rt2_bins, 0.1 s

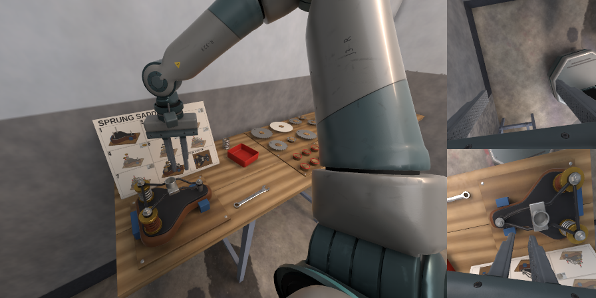R 510 -185 158, 1 0 -100, 47 88 1, 26. L 384 489 185, 0 -1 -100, -16 -99 1, 128. Base. Head -38 35. Camera 123 -52 489, 65 -51 -57, -62 -79 0

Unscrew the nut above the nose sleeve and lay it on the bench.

0 121 120 125 128 128 93 203 128 128 128 128 128 128 0 128 128 128 128 128
